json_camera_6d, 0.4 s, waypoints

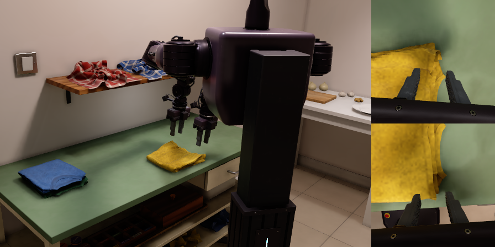R 75 81 1666, -13 91 39, 68 -20 71, 40. L -44 40 1769, -12 91 39, 68 -21 70, 42. Base. Camera 1492, 4 -94 -33
{"right": {"position": [0.075, 0.081, 1.666], "rotation": [-0.723, -0.358, 0.590, 0.678, -0.205, 0.706], "gripper": 0.040}, "left": {"position": [-0.044, 0.040, 1.769], "rotation": [-0.725, -0.347, 0.595, 0.679, -0.210, 0.704], "gripper": 0.042}, "base": [0.000, 0.000, 0.000]}

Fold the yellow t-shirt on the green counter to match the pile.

{"right": {"position": [0.078, 0.107, 1.671], "rotation": [-0.719, -0.375, 0.585, 0.677, -0.188, 0.712], "gripper": 0.043}, "left": {"position": [-0.048, 0.062, 1.784], "rotation": [-0.717, -0.397, 0.573, 0.679, -0.212, 0.703], "gripper": 0.042}, "base": [0.000, 0.000, 0.000]}
